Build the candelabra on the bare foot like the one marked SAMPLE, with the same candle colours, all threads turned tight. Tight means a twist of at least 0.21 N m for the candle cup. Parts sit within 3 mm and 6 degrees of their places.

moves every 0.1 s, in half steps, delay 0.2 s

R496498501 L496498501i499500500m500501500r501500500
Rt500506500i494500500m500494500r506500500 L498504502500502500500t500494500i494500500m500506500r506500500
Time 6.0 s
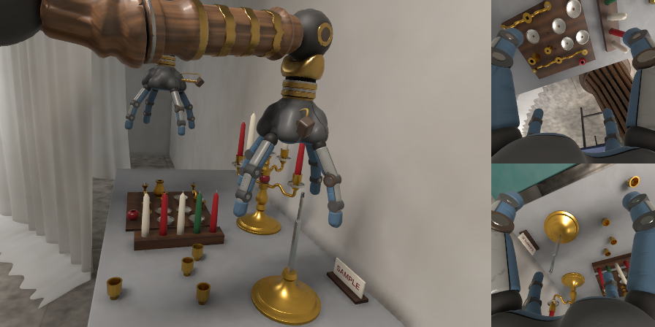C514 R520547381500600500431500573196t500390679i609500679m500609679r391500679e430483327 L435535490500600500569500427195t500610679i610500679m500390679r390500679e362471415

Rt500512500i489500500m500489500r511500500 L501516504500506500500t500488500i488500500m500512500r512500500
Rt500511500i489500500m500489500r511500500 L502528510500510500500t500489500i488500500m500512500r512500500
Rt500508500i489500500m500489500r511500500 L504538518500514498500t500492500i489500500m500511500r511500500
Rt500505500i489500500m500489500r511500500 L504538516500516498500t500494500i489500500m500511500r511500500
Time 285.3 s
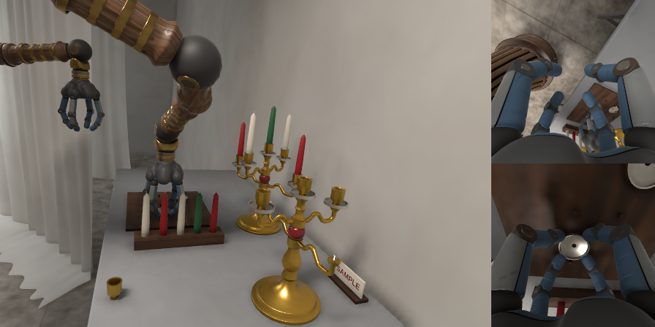C514 R437611496500600499593500464050t500467678i536500678m500536678r466500678e469490410 L341553548501600500496500600059t500540679i539500679m500461679r461500679e237494546

R550426468e533452457
R562426459e535448447
R567430454e532450441
R571434453e528450442
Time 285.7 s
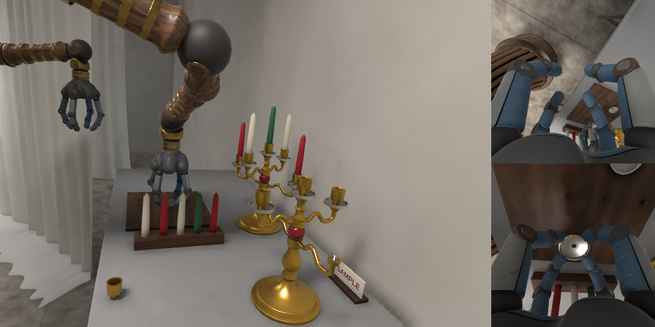C514 R444598492501600500593499464049t500467678i535500678m500536678r467501678e475482404 L341553548501600500496500600059t500540679i539500679m500461679r461500679e237494546

R571434453e524450443
R571436453e521450440
R570438449e517454439
R570442445e513458440
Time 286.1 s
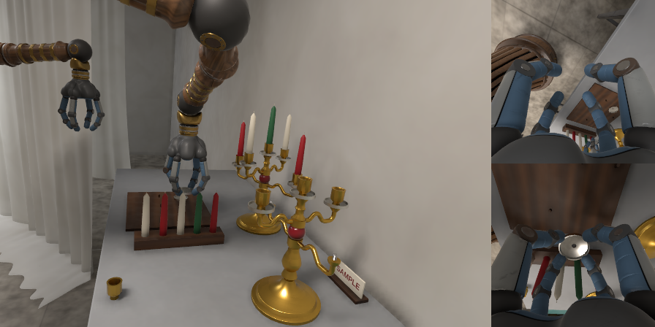C514 R459583482500600500593500464049t500467678i535500678m500536678r467501678e482470390 L341553548501600500496500600059t500540679i539500679m500461679r461500679e237494546

R573448440e510462434
R571458433e506466429
R571468426500502500500e502472430
R573476424e499476433
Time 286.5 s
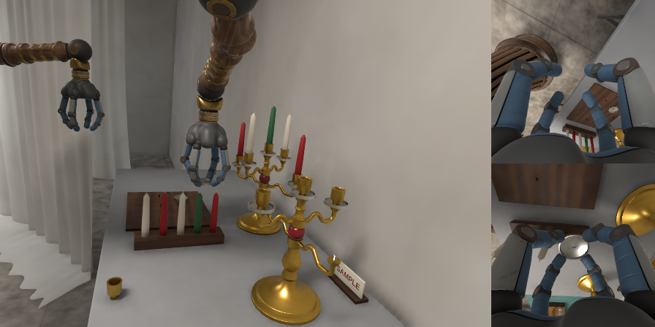C514 R475570471500600500593500464049t500467678i535500678m500536678r467501678e485460374 L341553548501600500496500600059t500540679i539500679m500461679r461500679e237494546

R573478426e496482439
R576480429e494486446
R579480433e495486450
R581480434e492488457
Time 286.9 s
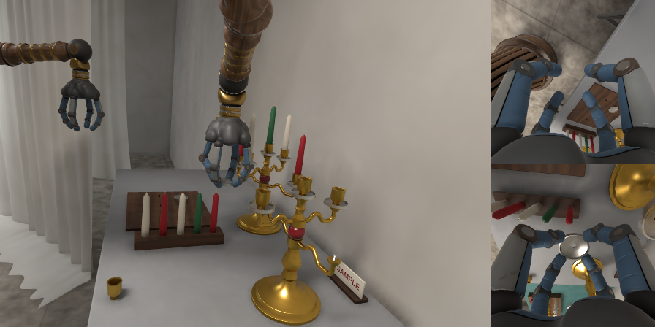C514 R491565454500600500593500463049t500467678i535500678m500536678r467501678e485454357 L341553548501600500496500600059t500540679i539500679m500461679r461500679e237494546

R580482437e493494463
R581482440e493494469
R571492445e495502479
R555500461e498504492
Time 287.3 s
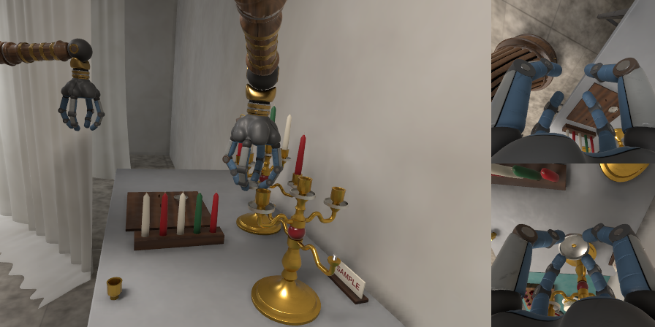C514 R510560440500600500593500463049t500468678i535500678m500536678r467501678e483450346 L341553548501600500496500600059t500540679i539500679m500461679r461500679e237493546

R530518477e501516504
R512510491
R501504496
hold
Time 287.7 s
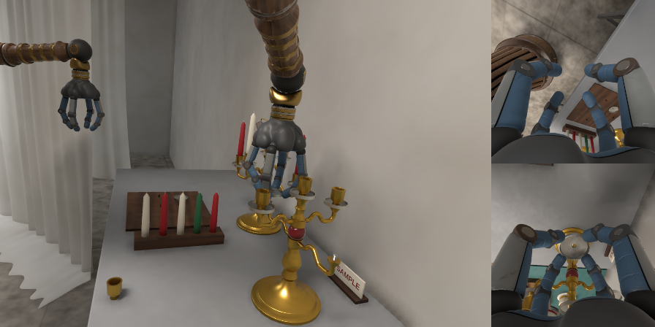C514 R522561430500600500593500463049t500468678i535500678m500536678r467501678e482452342 L341553548500600500496500600059t500540679i539500679m500461679r461500679e237494546

hold
hold
hold
R496498501m499482493
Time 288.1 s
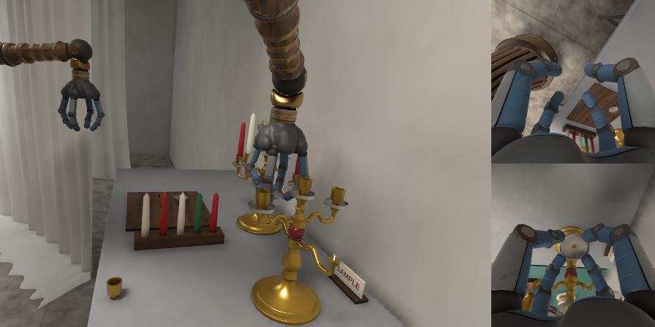C514 R522562430500600500593500463049t500468678i535500678m500536678r467501678e482452342 L341553548500600500496500600059t500540679i539500679m500461679r461500679e237494546

hold
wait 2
R496506499
R494514499
R494516501
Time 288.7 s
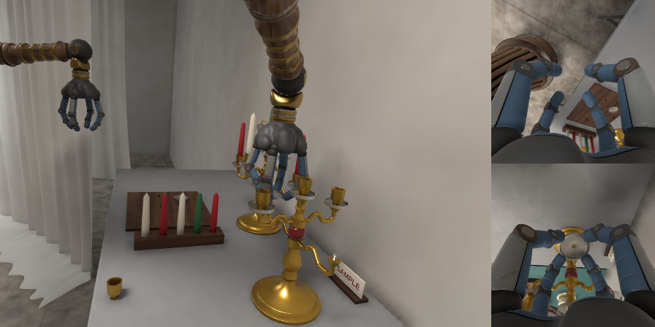C514 R522562430500600500593500463049t500467678i535500678m500535678r467500678e482452342 L341553548500600500496500600059t500540679i539500679m500461679r461500679e237494546

R496514501
R498514498
R500512498
R500506500
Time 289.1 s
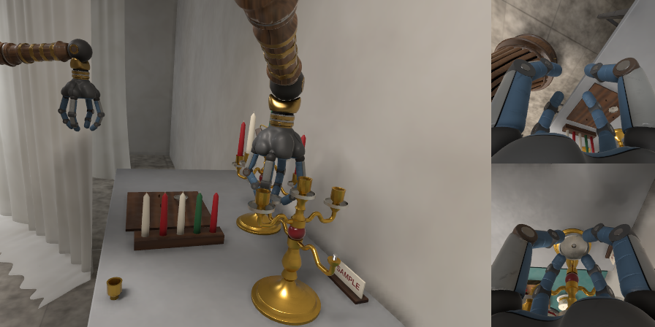C514 R521565430500600500593500463049t500467678i535500678m500535678r467500678e482454342 L341553548500600500496500600059t500540679i539500679m500461679r461500679e237494546

R498500500
hold
hold
Rt500509497i488499496m499487495r513500495
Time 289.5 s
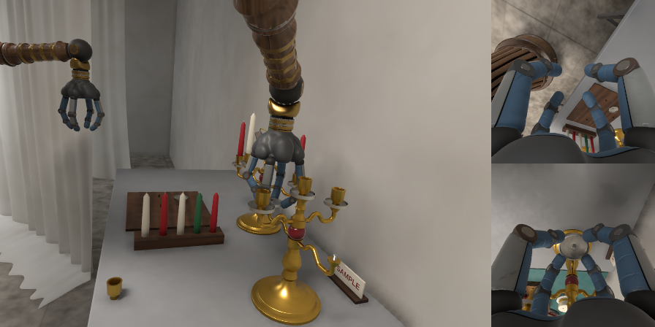C514 R521567431500600500593500463049t500467678i535500678m500535678r467500678e482455343 L341553548500600500496500600059t500540679i539500679m500461679r461500679e237494546

Rt500503499i496500499m500495499r504500499
R498498498t500499500i501500500m500501500r499500500
Rm500501500r499500500
Rt500498499i502500499m500502499r498500499
Rm500502500r498500500
Rt500493500i506500500m500506500r494500500
Rt500492500i507500500m500506500r493500500
Ri505500501m500504500r494500500
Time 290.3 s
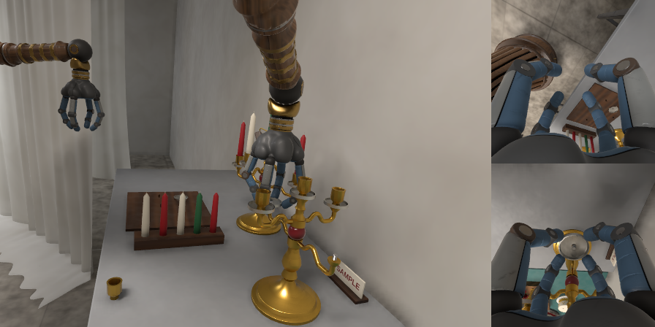C514 R521567430500600500593500463055t500464678i538500678m500539678r464500678e482455343 L341553548500600500496500600059t500540679i539500679m500461679r461500679e237494546

Rt500497500
hold
R498496498
R498492498
R498478498
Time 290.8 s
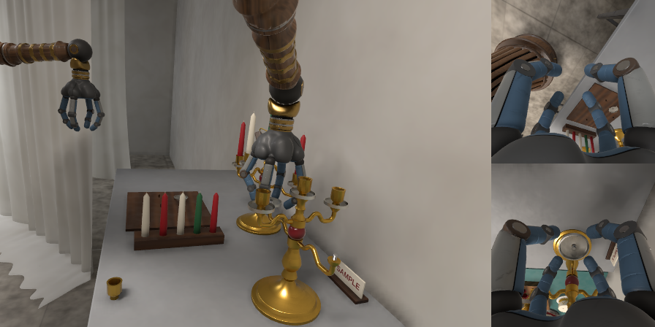C514 R521567430500600500593500463067t500457678i544500679m500543678r457500679e482455343 L341553548500600500496500600059t500540679i539500679m500461679r461500679e237494546

R495464497500498500500e502478500
R480464486500488500500e497472486 Le505498505
R461472474500478500500e494476473
R442488460500470500500e486482456 Le504496501
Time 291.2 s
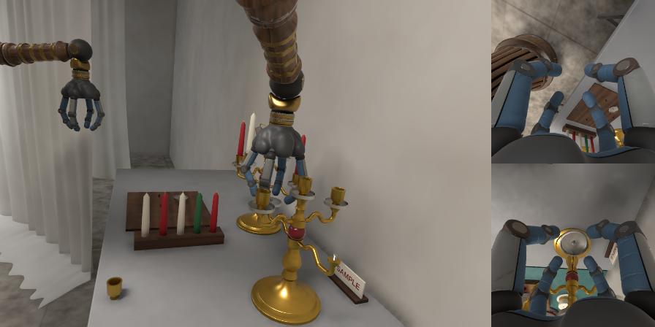C514 R521563430500600500593500464067t500456678i544500679m500543678r457500679e482452342 L341553548500600500496500600059t500540679i539500679m500461679r461500679e237494546

R423506450500466500500e481494445
R420514445500466500500e482492447
R419526441498464502500e480500449
R429530440500464502500e478502450
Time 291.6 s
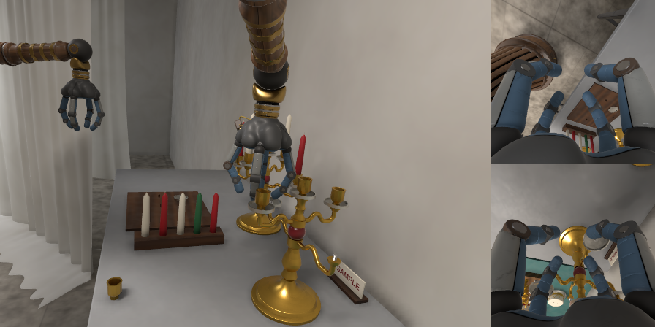C514 R509560423501600500599499485067t500456678i544500679m500543678r457500679e478447331 L341553548500600500496500600059t500540679i539500679m500461679r461500679e237493546

R438536436500464502500
R445542430498464502500
R451544427498466500500e476506456
R456544426500466500500
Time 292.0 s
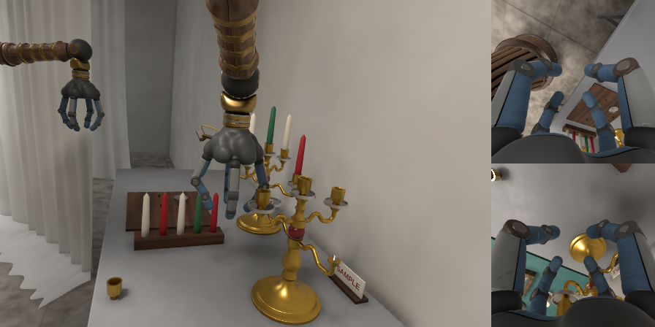C514 R493567409501600501599499513067t500456678i544500679m500543678r457500679e472448319 L341553548500600500496500600059t500540679i539500679m500461679r461500679e237494546

R458544423500464502500
R459542421498464502500e472500457
R463540418498466500500e473494461 Le504504501
R465538420500466500500e470492460
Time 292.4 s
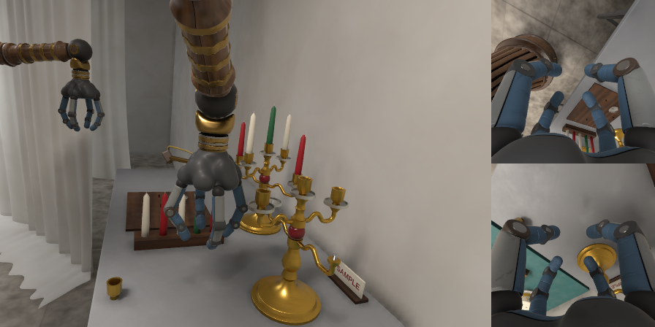C514 R483578393500600501592499540067t500456678i544500679m500543678r457500679e465449307 L341553548500600500496500600059t500540679i539500679m500461679r461500679e237494546

R465536420500464500500e471490462
R465534420500464500500e472492469
R468534421498466500500
R471538429498466500500
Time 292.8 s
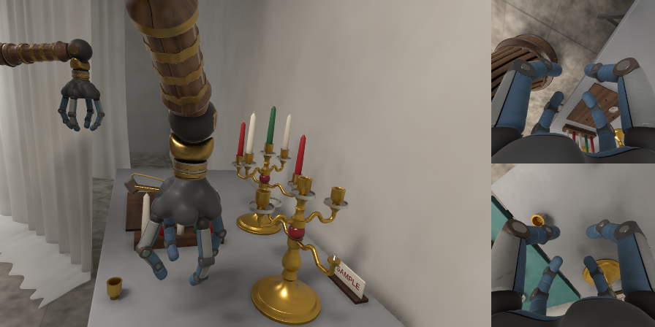C514 R475587375500600500577500564067t500456678i544500679m500543678r457500679e458447298 L341553548500600500496500600059t500540679i539500679m500461679r461500679e237494546

R476540440500468500500
R484540458500476500500
R491534479498486500500
R496518493
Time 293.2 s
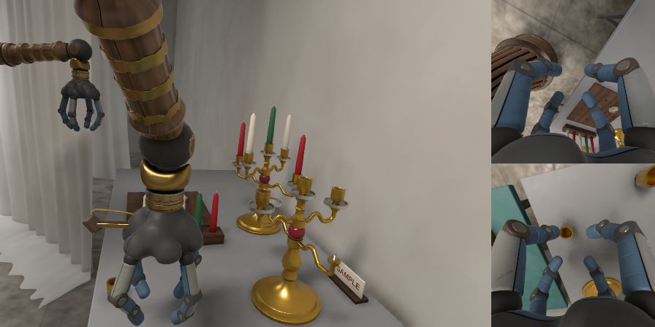C514 R469595359500600500558500582067t500456678i544500679m500543678r457500679e453447292 L341553547500600500496500600059t500540679i539500679m500461679r461500679e237494546

hold
hold
hold
R498516500t500504500i495500500m500495500r505500500
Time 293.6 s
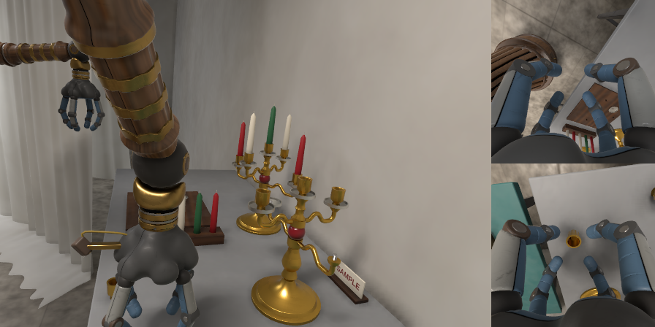C514 R468600356500600500552500585067t500456678i544500679m500543678r457500679e453449292 L341553548500600500496500600059t500540679i539500679m500461679r461500679e237494546

R498536502t500510500i489500500m500490500r511500500
R498540502t500511500i489500500m500489500r511500500
R498534500t500502500i496500499m500496499r504500499
R498518498t500500501i499500500m500499500r501500500
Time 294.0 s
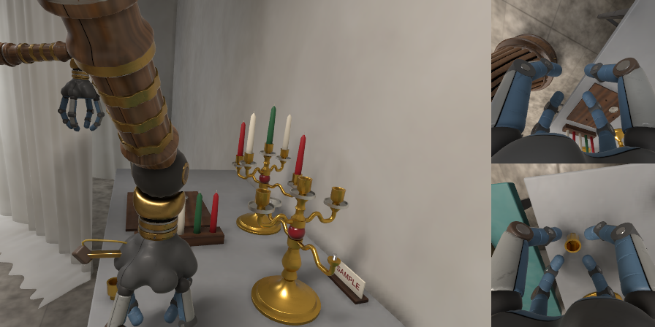C514 R468606357500600500553500585055t500463678i537500679m500537679r463500679e453453293 L341553548500600500496500600059t500540679i539500679m500461679r461500679e237494546

R498504498t500501499i498500499m500498499r502500499
Rt500507498i491500497m500491497r509500497
Rt500501500i501500500m500501500r499500500
Rt500503499i496500499m500496499r504500499
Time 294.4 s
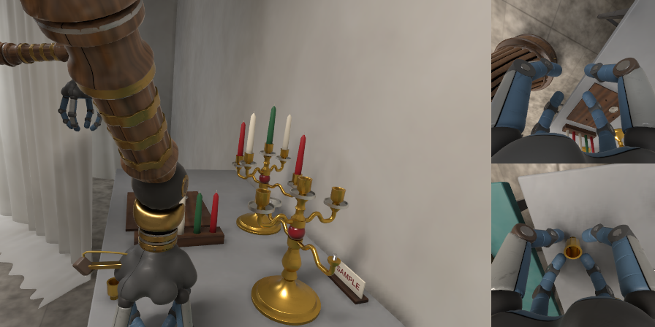C514 R468609357500600500553500585047t500466678i533500678m500533678r467500678e453458293 L341553547500600500496500600059t500540679i539500679m500461679r461500679e237494546

Rt500500501i502500502m500502502r498500502
Rt500503501i498500502m500499502r502500502
R498498498502498500500i498500501m500498501r502500501
Rt500504500i496500500m500496500r504500500
Rt500505500i495500500m500495500r505500500
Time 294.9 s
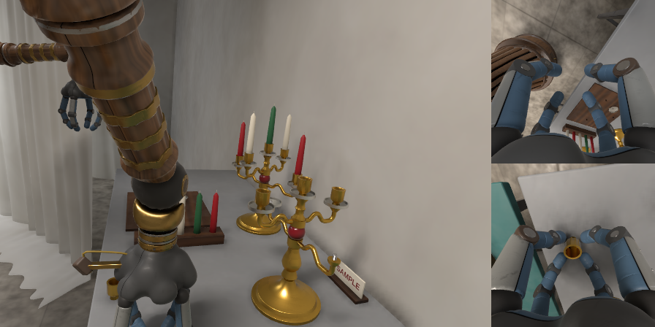C514 R468609357500600500552500585041t500470679i530500679m500531679r470500679e453458293 L341553548500600500496500600059t500540679i539500679m500461679r461500679e237494546

Rt500505500i495500500m500496500r505500500
R500500500500498498500t500504500i495500500m500495500r505500500
Rt500505500i495500500m500495500r505500500
R498498500500500500500t500501500i499500500m500495500r502500500
